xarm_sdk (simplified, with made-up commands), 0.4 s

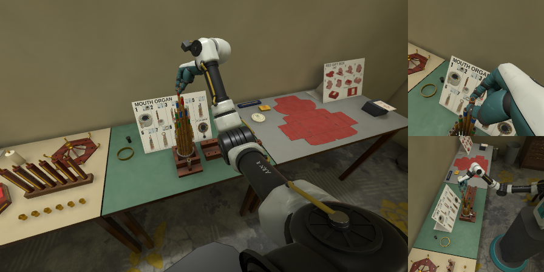R 652 -292 420, 6 49 -87, 100 -7 3, 2, tips 15 34 125, 16 57 127, 7 45 63, -10 43 56, -22 42 51. Base. Head -32 44. Camera 63 -48 762, 61 -38 -70, -53 -85 0
arm.set_servo_cartesian([652.1, -291.7, 420.4, 177.8, -29.8, 87.2])
arm.set_gripper_position(14)
arm.move_thumb(14.9, 34.2, 124.5)
arm.move_index(16.2, 56.7, 126.5)
arm.move_middle(6.5, 44.9, 62.8)
arm.move_ring(-10.3, 42.8, 56.2)
arm.move_little(-21.9, 41.5, 51.3)
base.move(0.0, 0.0, 0.0)
head.move(-32.0, 44.1)

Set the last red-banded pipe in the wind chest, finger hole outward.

arm.set_servo_cartesian([652.2, -292.0, 420.5, 177.8, -29.8, 87.2])
arm.set_gripper_position(88)
arm.move_thumb(14.8, 28.5, 124.6)
arm.move_index(15.1, 64.2, 125.5)
arm.move_middle(6.5, 41.9, 66.8)
arm.move_ring(-10.3, 40.8, 60.2)
arm.move_little(-21.9, 40.5, 55.3)
base.move(0.1, -0.1, 0.0)
